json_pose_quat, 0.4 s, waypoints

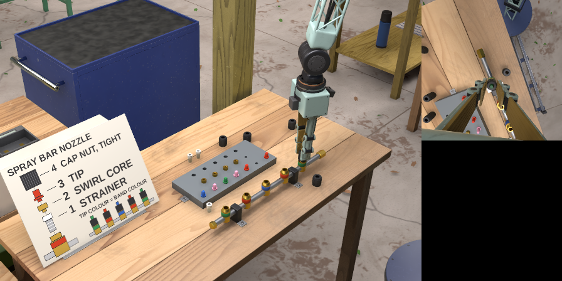R 644 62 109, 0 0 -100, -29 96 0, 29. Base. Camera 890 1667 1248, 3 -82 -57, -100 -4 0
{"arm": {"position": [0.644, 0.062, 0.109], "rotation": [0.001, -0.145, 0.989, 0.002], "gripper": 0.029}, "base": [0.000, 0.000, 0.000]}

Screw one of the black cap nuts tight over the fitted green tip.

{"arm": {"position": [0.643, 0.062, 0.109], "gripper": 0.039}}
